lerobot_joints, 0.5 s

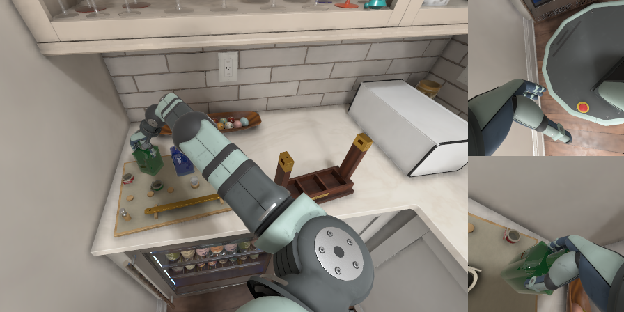R joints 102 9 -33 38 -46 -15 10, 701 -300 1019, 0 0 -100, 95 31 0, 66, tips 14 2 105, 17 80 105, 3 80 105, -11 80 102. L joints 15 -2 -2 34 2 18 3, 27 189 481, -61 0 -79, -79 0 61, 81, tips 13 10 103, 18 -89 104, 3 -89 105, -11 -90 102. Torso joints 827. Base. Head -52 45. Camera 104 -65 1562, 43 -55 -71, -79 -61 0
{"right_j1.pos": 102.0, "right_j2.pos": 8.6, "right_j3.pos": -33.3, "right_j4.pos": 37.8, "right_j5.pos": -46.3, "right_j6.pos": -15.3, "right_j7.pos": 9.7, "right_grip.pos": 82, "right_thumb_x.pos": 13.7, "right_thumb_y.pos": 1.9, "right_thumb_z.pos": 104.7, "right_index_x.pos": 16.9, "right_index_y.pos": 80.0, "right_index_z.pos": 105.3, "right_middle_x.pos": 2.8, "right_middle_y.pos": 80.3, "right_middle_z.pos": 105.2, "right_ring_x.pos": -11.0, "right_ring_y.pos": 80.4, "right_ring_z.pos": 102.3, "left_j1.pos": 15.4, "left_j2.pos": -1.9, "left_j3.pos": -1.6, "left_j4.pos": 33.9, "left_j5.pos": 1.5, "left_j6.pos": 18.2, "left_j7.pos": 2.6, "left_grip.pos": 100, "left_thumb_x.pos": 12.6, "left_thumb_y.pos": 10.3, "left_thumb_z.pos": 103.3, "left_index_x.pos": 17.7, "left_index_y.pos": -89.0, "left_index_z.pos": 104.3, "left_middle_x.pos": 3.4, "left_middle_y.pos": -89.5, "left_middle_z.pos": 105.3, "left_ring_x.pos": -10.5, "left_ring_y.pos": -90.1, "left_ring_z.pos": 102.1, "t1.pos": 827.3, "forward.pos": 0.0, "left.pos": 0.0, "turn_left.pos": 0.0, "pan.pos": -52.1, "tilt.pos": 45.4}

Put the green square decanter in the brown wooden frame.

{"right_j1.pos": 104.3, "right_j2.pos": 8.4, "right_j3.pos": -33.8, "right_j4.pos": 39.1, "right_j5.pos": -47.0, "right_j6.pos": -16.3, "right_j7.pos": 10.2, "right_grip.pos": 63, "right_thumb_x.pos": 15.1, "right_thumb_y.pos": 39.3, "right_thumb_z.pos": 98.5, "right_index_x.pos": 17.0, "right_index_y.pos": 55.9, "right_index_z.pos": 104.5, "right_middle_x.pos": 3.2, "right_middle_y.pos": 67.7, "right_middle_z.pos": 104.2, "right_ring_x.pos": -10.6, "right_ring_y.pos": 74.0, "right_ring_z.pos": 102.9, "left_j1.pos": 15.3, "left_j2.pos": -1.9, "left_j3.pos": -1.7, "left_j4.pos": 33.8, "left_j5.pos": 1.5, "left_j6.pos": 18.2, "left_j7.pos": 2.6, "left_grip.pos": 100, "left_thumb_x.pos": 12.6, "left_thumb_y.pos": 10.3, "left_thumb_z.pos": 103.3, "left_index_x.pos": 17.7, "left_index_y.pos": -89.0, "left_index_z.pos": 104.3, "left_middle_x.pos": 3.4, "left_middle_y.pos": -89.5, "left_middle_z.pos": 105.3, "left_ring_x.pos": -10.6, "left_ring_y.pos": -90.1, "left_ring_z.pos": 102.1, "t1.pos": 827.4, "forward.pos": 0.1, "left.pos": 0.0, "turn_left.pos": 0.0, "pan.pos": -52.1, "tilt.pos": 45.4}
